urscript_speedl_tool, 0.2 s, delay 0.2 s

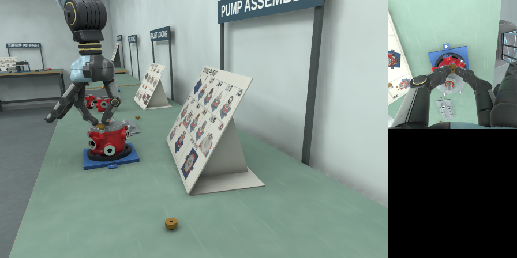R -275 195 800, 1 100 0, -99 1 -12, 7, tips 0 -15 178, 30 125 156, 0 15 179, -30 120 161. Base. Camera 338, -1 28 96, 100 2 0

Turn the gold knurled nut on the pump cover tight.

speedl(in_tool([0.000, 0.000, 0.000, 0.00, 0.00, 0.00]), a=5)
rq_move(247)
set_thumb([0.000, 0.000, 0.000])
set_index([0.000, 0.000, 0.000])
set_middle([0.000, 0.000, 0.000])
set_ring([0.000, 0.000, 0.000])
set_base([0.000, 0.000, 0.00])
